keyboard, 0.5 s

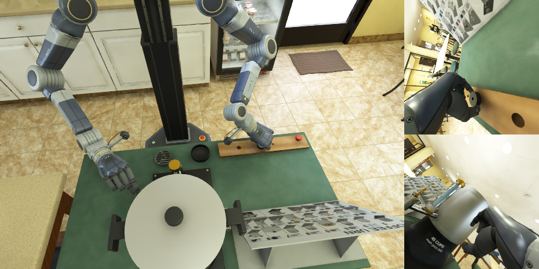R -218 621 240, 47 61 -64, 53 -77 -35, 27, tips 15 18 124, 15 76 125, 6 43 74, -10 40 66, -22 39 60. L 246 773 505, 27 91 32, -77 0 64, 18, tips 15 -24 124, 15 -70 126, 7 -44 67, -9 -41 60, -21 -40 54. Base. Camera 807, -1 81 59, 100 2 0

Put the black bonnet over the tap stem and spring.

R> x1 L> a50 r33 s24 e16 x15
